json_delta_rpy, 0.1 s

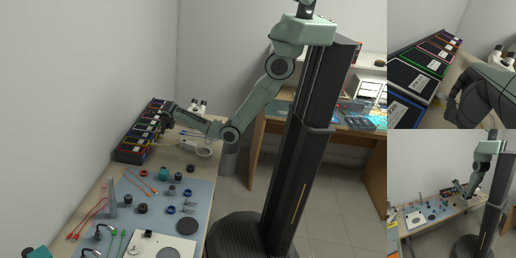R 555 -352 825, 20 -5 -98, -30 -95 -1, 0, tips 23 45 129, 25 62 131, 8 53 80, -13 50 71. Base. Camera 572 1127 1745, -11 -85 -52, -99 9 6

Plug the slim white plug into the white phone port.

{"arm": {"position": {"x": -2.8, "y": 0.5, "z": -0.7}, "rotation": {"roll": 0.0, "pitch": -0.3, "yaw": -0.2}}}
